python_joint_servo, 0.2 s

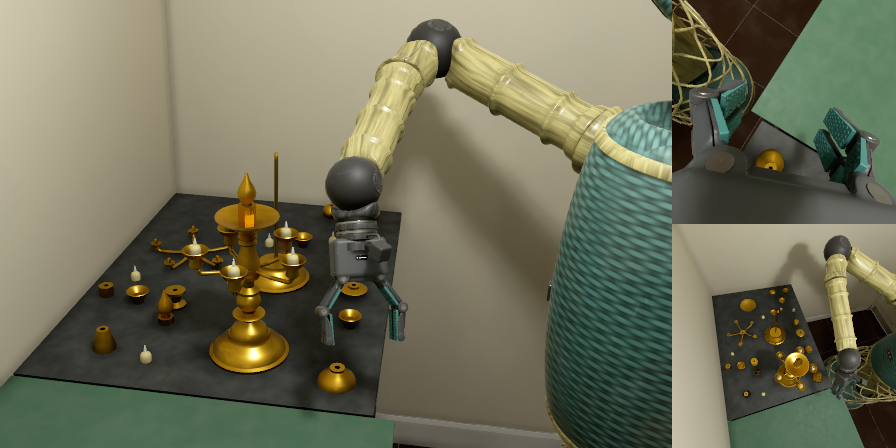R joints 107 23 75 125 115 48 -33, 441 165 162, -28 40 -87, 83 56 -1, 92. Torso joints 583. Camera 98 1031 772, 38 -83 -42, -90 -43 3
arm.servo_j([1.873, 0.400, 1.305, 2.186, 2.015, 0.846, -0.585])
arm.gripper.move(0.092)
torso.move(0.583)

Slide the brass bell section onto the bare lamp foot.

arm.servo_j([1.846, 0.512, 1.223, 2.250, 1.892, 0.660, -0.411])
arm.gripper.move(0.089)
